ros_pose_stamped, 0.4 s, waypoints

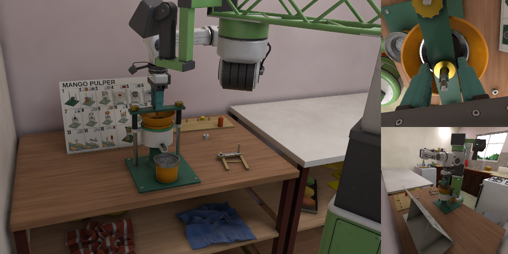R 665 -11 253, 0 1 -100, 86 -52 0, 40. Base. Camera -175 910 703, 55 -74 -40, -79 -61 4
pose: {position: {x: 0.6655, y: -0.0111, z: 0.2525}, orientation: {x: -0.871, y: -0.491, z: -0.003, w: 0.003}}
gripper: {position: 0.0396}
base: {forward: 0.0000, left: 0.0000, turn_left: 0.000}

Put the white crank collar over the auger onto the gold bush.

pose: {position: {x: 0.6644, y: -0.0328, z: 0.3110}, orientation: {x: -0.871, y: -0.491, z: -0.004, w: 0.002}}
